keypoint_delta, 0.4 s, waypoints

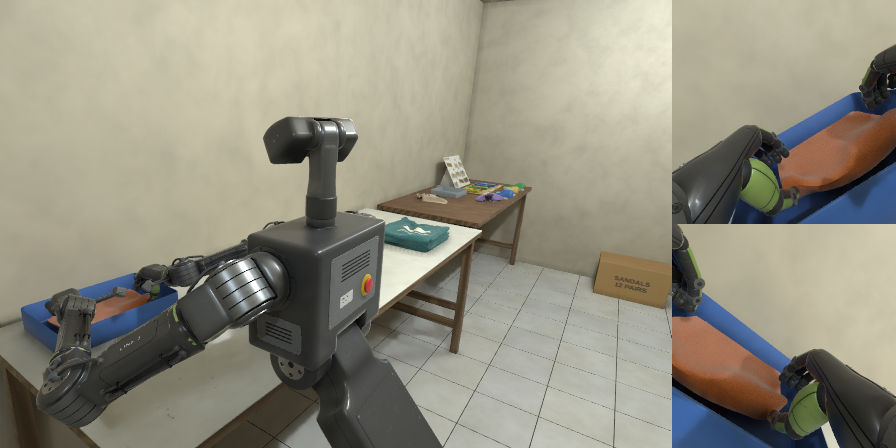R -566 575 1168, -43 85 29, -72 -52 47, 42, tips 15 19 124, 21 75 125, 4 75 125, -12 76 122, -28 78 109. L -676 573 1004, -26 83 49, 67 52 -53, 42, tips 15 -18 124, 21 -75 125, 4 -75 125, -13 -76 122, -28 -78 109. Base. Camera 1438, 1 27 96, 100 -5 0

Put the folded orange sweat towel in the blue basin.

R504478499518507487508511494t500499500i500501500m500501500r500501500l500501500 L504480497516506486507510494t500501500i500499500m500499500r500499500l500499500 B500500500
